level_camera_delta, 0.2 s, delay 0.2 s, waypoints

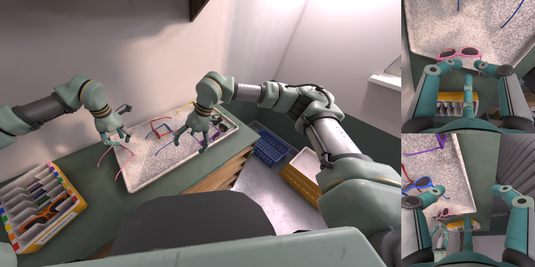R -41 437 334, -31 94 -13, -10 -17 -98, 96, tips 0 -56 147, 48 28 147, -49 28 147. L -344 460 362, 0 100 0, 100 0 -9, 27, tips 0 21 147, 19 -10 146, -19 -10 146. Base. Camera 597, 0 76 65, 100 0 0

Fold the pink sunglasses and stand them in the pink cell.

R500500500500500500501t500500500i500500500m501501500 L500508501500500500490t500494498i492504497m507504497 B500500500
